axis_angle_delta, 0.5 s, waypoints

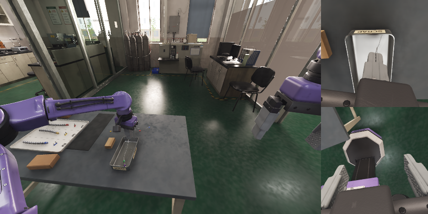R 378 -192 343, 0 0 -100, 0 -100 0, 94. L 494 292 84, 0 0 -100, -4 -100 0, 0. Base. Camera 136 24 532, 81 23 -54, 27 -96 0

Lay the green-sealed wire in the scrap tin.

right position: 0.0 0.0 -0.1
left position: 0.0 -0.1 -2.3; gripper: 0.3
base: 0.0 0.0 0.0
